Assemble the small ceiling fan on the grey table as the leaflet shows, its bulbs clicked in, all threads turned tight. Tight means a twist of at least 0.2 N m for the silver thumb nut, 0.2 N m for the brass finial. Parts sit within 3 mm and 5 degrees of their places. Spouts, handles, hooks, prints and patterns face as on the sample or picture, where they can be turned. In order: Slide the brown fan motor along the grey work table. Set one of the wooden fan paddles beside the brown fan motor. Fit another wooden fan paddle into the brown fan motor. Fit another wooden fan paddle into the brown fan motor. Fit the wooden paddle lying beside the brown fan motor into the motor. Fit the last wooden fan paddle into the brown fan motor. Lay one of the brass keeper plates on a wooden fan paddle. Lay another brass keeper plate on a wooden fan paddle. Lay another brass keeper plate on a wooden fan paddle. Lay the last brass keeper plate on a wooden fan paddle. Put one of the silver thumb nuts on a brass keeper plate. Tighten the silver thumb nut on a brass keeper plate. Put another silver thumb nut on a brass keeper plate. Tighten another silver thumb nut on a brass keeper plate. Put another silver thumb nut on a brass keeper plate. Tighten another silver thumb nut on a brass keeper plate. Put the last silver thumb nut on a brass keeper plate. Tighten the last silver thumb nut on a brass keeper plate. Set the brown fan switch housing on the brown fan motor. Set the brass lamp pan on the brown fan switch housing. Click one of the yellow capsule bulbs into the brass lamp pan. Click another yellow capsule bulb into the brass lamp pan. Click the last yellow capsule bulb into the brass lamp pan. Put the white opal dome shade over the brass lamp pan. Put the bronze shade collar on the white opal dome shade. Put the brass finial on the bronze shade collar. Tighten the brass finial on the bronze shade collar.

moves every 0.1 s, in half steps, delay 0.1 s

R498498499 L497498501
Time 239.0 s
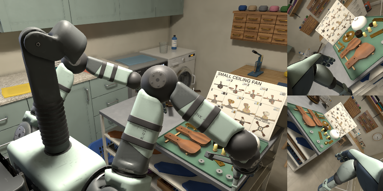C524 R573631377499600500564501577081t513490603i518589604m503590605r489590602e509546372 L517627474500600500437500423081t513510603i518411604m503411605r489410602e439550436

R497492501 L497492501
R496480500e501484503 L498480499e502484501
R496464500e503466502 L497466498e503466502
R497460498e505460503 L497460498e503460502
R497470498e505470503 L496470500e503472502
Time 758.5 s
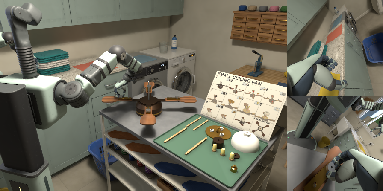C524 R459647574500600500400500496019t511520605i518554605m503551605r490547603e465563522 L315606598500600500489500401048t513491604i517430606m504430605r490429603e262562533

R497498498502610501500t503511498e496442446
R495498497502608501500t504511498
R495498497500606500500
R494498498500606500500
R492498497500608500500
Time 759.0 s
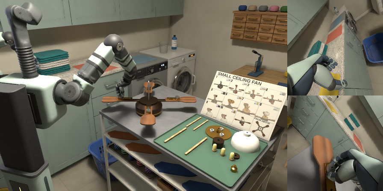C524 R459648574500600500442500581019t510520605i517554605m503551605r490547603e463548509 L315606598500600500489500401048t513491604i517430606m504430605r490429603e262562533

R492498497502608501500
R492498497502606501500
R492498497500604500500t506510498i500495499e410482538
R491500499500604500500e428498540
R493498500502606501500e427510548
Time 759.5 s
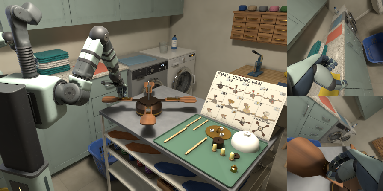C524 R460648573500600499534501594019t511522604i517555606m503552606r490547603e445540512 L315606598500600500490500401048t513491604i517430606m504430605r490429603e262562533

R494498501502608501500
R494498501500608500500t504508498i500493498m501495498
R494498501500608500500
R496500502500608500500
R496498502502578501500
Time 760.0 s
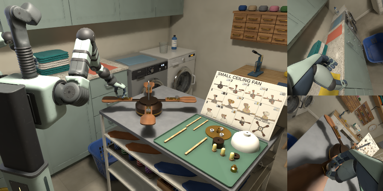C524 R460648572500600500597500525019t513522605i518555606m503552606r490547603e427544525 L314606598500600500490500401048t513491604i517430606m504430605r490429603e262562533

R496498502502536501500
hold
Rt503510498i499494498m500497499
Rt503509498
Rt501504499i500498499m500499499
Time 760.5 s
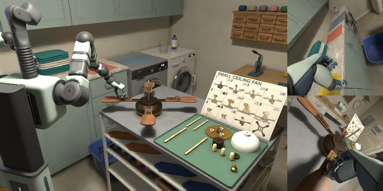C524 R460648572500600500600500490019t513522605i518555606m503551605r490547603e425549529 L314606598500600500489500401048t513491604i517430606m504430605r490429603e262562533

Rt500499500i501500500m501500500
Ri501500500m500501500r500501500
Rt500499500i500501500
Rt501499500m500501500r500502500
Rt501498500i500502500m500502500r500503500
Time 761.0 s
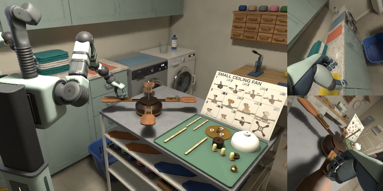C524 R460647573500600500600500490023t512520605i518556606m503554606r490547603e425549529 L314606598500600500490500401048t513491604i517430606m504430605r490429603e262562533

Rt501495500i500505500m500506499r500507500
Ri500506500m500510499r500510500
Rt500498500i499504500m500509499r500512500
Rm500504500
Rm500499500
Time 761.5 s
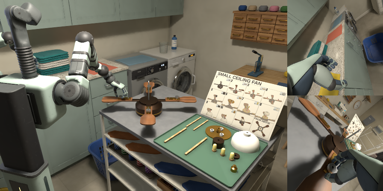C524 R459648573500600500600500490035t513516605i518562606m503564605r490559603e425549529 L314606598500600500490500401048t513491604i517430606m504430605r490429603e262562533

Rm500498500
R501500498500470500500t500497500i500504500m500502500r500504500
R501500498500428500500t500495500i500505500m500505500r500506500
R501498498500400500500
R500498496500392500500
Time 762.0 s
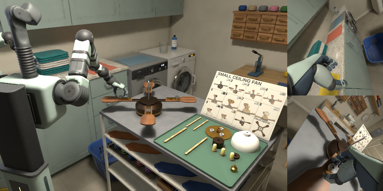C524 R459648573500600500597500523040t513513605i517566606m503566605r490566603e426546526 L314606598500600500489500401048t513491604i517430606m504430605r490429603e262562533

R499498497500392500500
R500500500500396500500
R500500500501398498500e578494455
R500500500501396498500e578504459
R498498499500394500500
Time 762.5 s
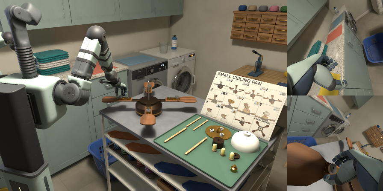C524 R459648573500600500537500593043t513511605i517567606m503567605r490568603e444540513 L314606598500600500489500401048t513491604i517430606m504430605r490429603e262562533

R500498500500392500500
R501500498500390500500
R501500498501388498500
R498500499501390498500
R498500499500390500500
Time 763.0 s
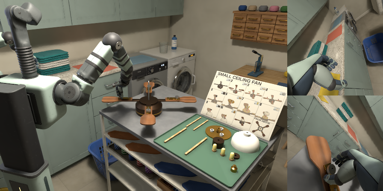C524 R458647574500600500444500583043t513511605i517567606m503567605r490568603e463547508 L314606598500600500489500401048t513491604i517430606m504430605r490429603e262562533

R499500497500392500500t500505500i500496500m500497500r500496500
R500500496498392499500i500495500m500495500r500495500
R499498494498392499500
R498498496498392499500t500505499m500499500
R500500496498392499500t500501500m500499500
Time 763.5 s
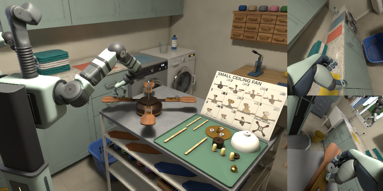C524 R458647574500600500400500499035t513516605i517563606m503563605r490563603e466560520 L314606598500600500489500401048t513491604i517430606m504430605r490429603e262562533

R500500496498392499500
R500498496498416499500
R500498496500458500500
hold
hold
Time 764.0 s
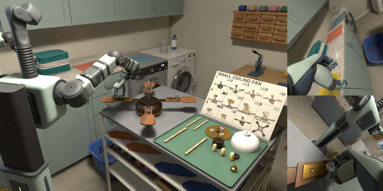C524 R459648574500600500423500436033t513517605i517562606m503562605r490563603e462572531 L314606598500600500489500401048t513491604i517430606m504430605r490429603e262562533

Rt500503500i500495500m500497500r500496500
Rt500505500i500494500m500495500r500494500
Ri500494500
Rt500505500i500493500m500495500r500494500
Rt500504500i500498500m500495500r500494500
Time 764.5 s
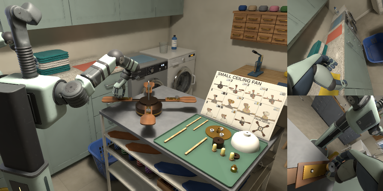C524 R459648574500600500423500436024t513521605i517557606m503558605r490558603e462572531 L314606598500600500489500401048t513491604i517430606m504430605r490429603e262562533

Rt500499500m500495500r500494500
Rt500499500m500495500r500494500
Ri500499499m500495500r500494500
Rm500495500r500494500
Rt500505499i500495499m500500499r500498499
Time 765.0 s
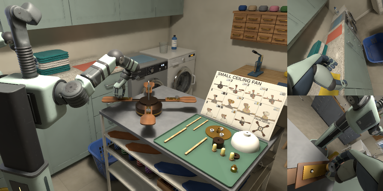C524 R459648573500600500423500436022t513520605i517556606m503552606r490549603e462572531 L314606598500600500489500401048t513491604i517430606m504430605r490429603e262562533

Rt501510498i500493499m500499499
Rt501511498i500493499
R501500498500524500500i500493498m500497499
R499500497500566500500t501506499i500494498
R498500496500596500500
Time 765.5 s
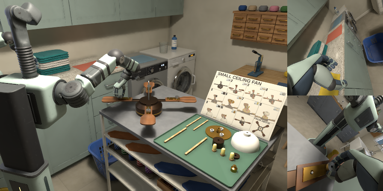C524 R459648574500600500416500446019t512522605i518555606m503552605r490547602e462571530 L314606598500600500489500401048t513491604i517430606m504430605r490429603e262562533

R499498497502606501500m500499500
R498498499502606501500t502508498i499495499
R497498498502610501500t502509498e507442440
R497498498502608501500t503511498i499495499m500499499
R497498498502608501500
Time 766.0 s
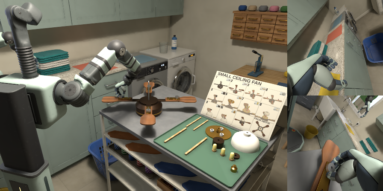C524 R459648574500600500408500539020t511520605i518554605m503551605r490547602e466557517 L314606598500600500489500401048t513491604i517430606m504430605r490429603e262562533

R495498497500608500500
R494498498500606500500t505511498
R494498498502606501500
R494498498502608501500
R492498497502606501500
